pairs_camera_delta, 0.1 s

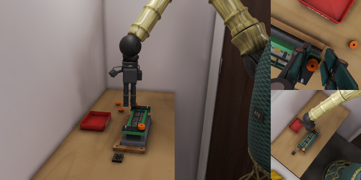R -25 44 1001, -2 94 34, -3 -34 94, 32. Camera 1364, 1 -94 -34

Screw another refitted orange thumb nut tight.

position x=+1 y=+0 z=+2 rotation rx=-0.5 ry=+8.1 rz=+2.6 grip=-9
